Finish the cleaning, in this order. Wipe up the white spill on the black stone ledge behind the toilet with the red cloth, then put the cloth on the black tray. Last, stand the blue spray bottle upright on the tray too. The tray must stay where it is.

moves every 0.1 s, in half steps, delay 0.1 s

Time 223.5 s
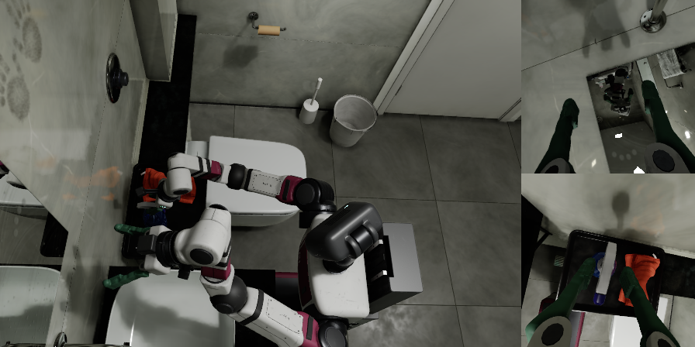C564 R441836378453588503507500600045e509824399 L442724304413550502495496400100e502755292

R538444496488494509500
R534456498491494508500
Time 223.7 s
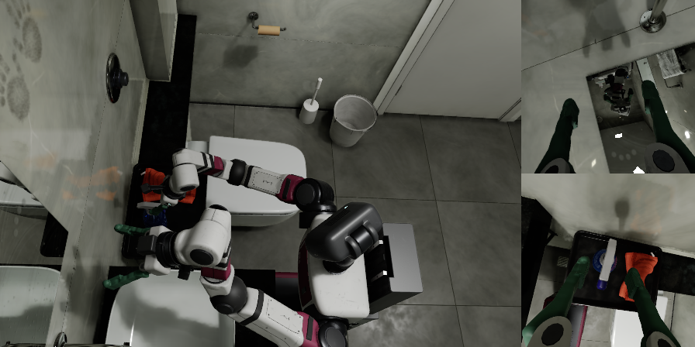C564 R445829377450587500505503600060e509822402 L442724304414550502495496400100e502755292

R524470498494496505500
R511486499
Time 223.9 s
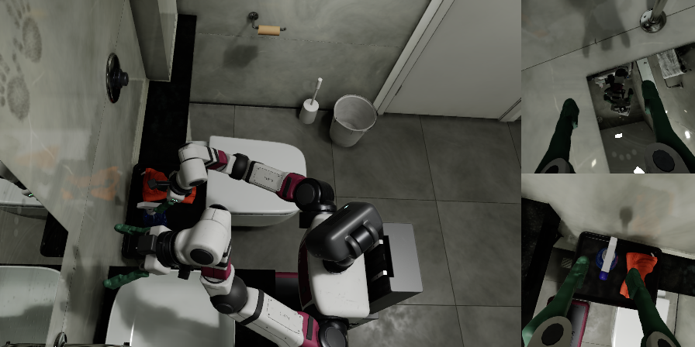C564 R449825377448585497503506600060e510820406 L442724305413550502495496400100e502755292

hold
hold
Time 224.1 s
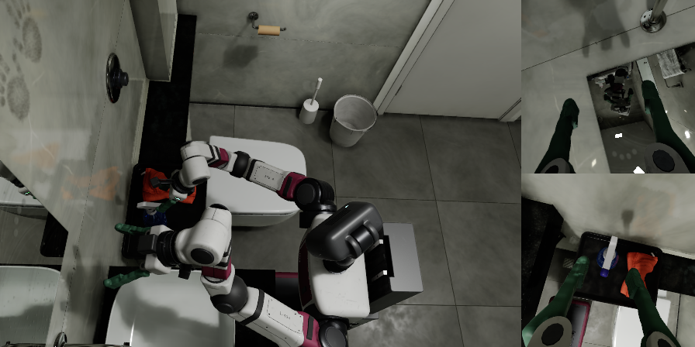C564 R450824377447585496503507600060e511819408 L442724305413550502495496400100e502755292

hold
hold
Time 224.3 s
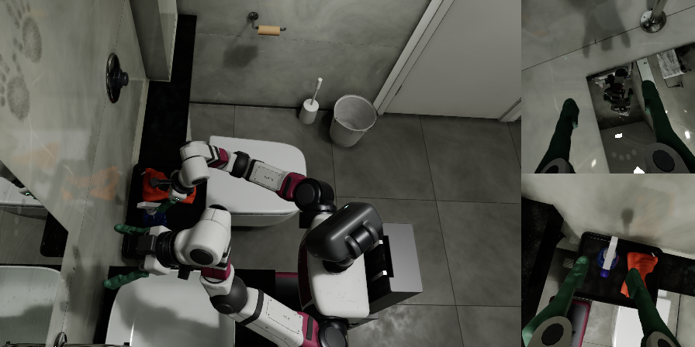C564 R449824377448585496503507600060e511819408 L442724304414550502495496400100e502755292

hold
hold
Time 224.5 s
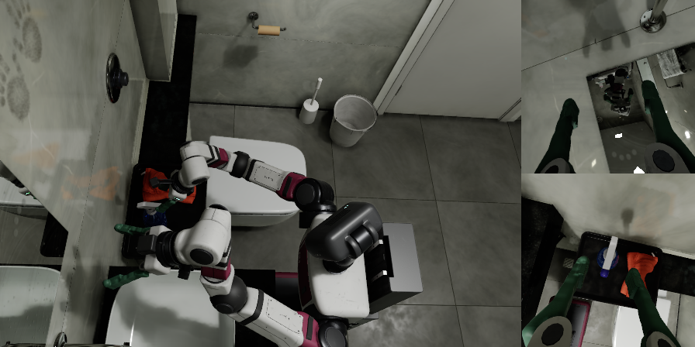C564 R450824377448585496503507600060e510819408 L442724304413550502495496400100e502755292

hold
hold
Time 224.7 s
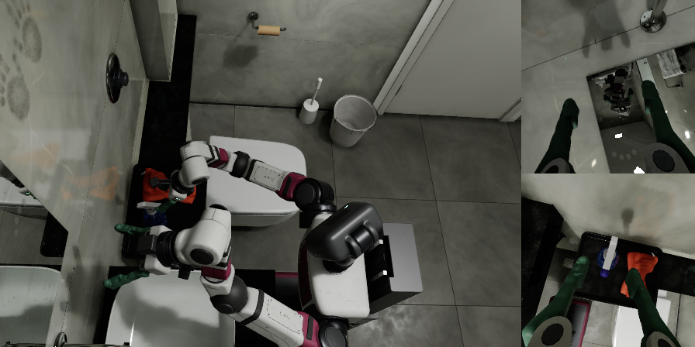C564 R450824377448585496503507600060e510819408 L442724304413550502495496400100e502755292

hold
hold
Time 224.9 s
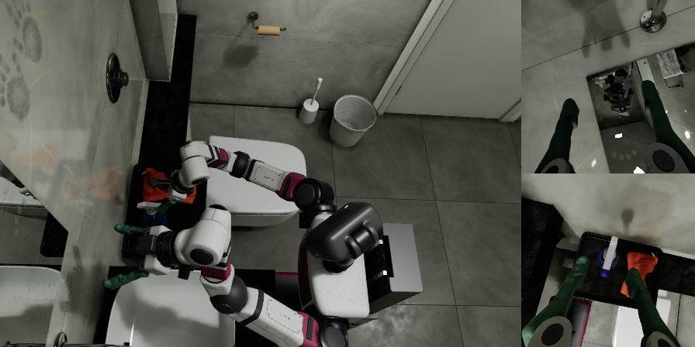C564 R449824377448585496503507600060e510819408 L442724304414550502495496400100e502755292

hold
hold
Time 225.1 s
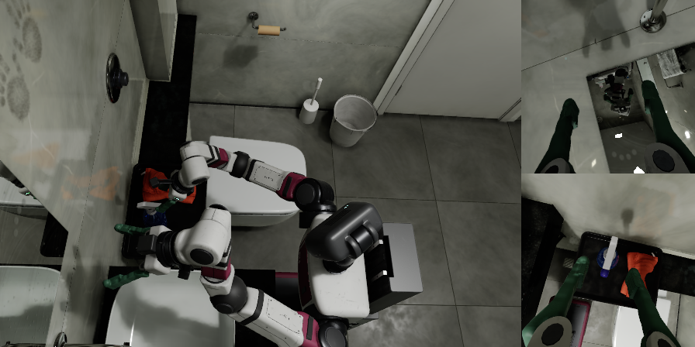C564 R449824377448585496503507600060e510819408 L442724304413550502495496400100e502755292

hold
hold
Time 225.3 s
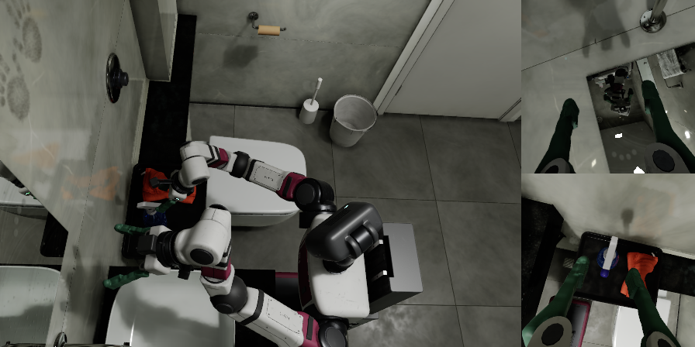C564 R449824377448585496503507600060e510819408 L442724304413550502495496400100e502755292

hold
hold
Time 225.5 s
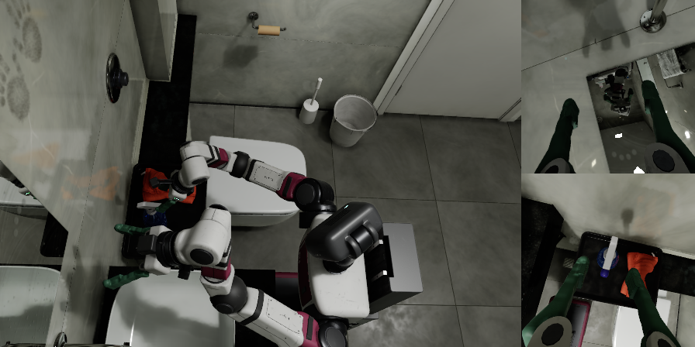C564 R449824377448585496503507600060e510819408 L442724304414550502495496400100e502755292

done
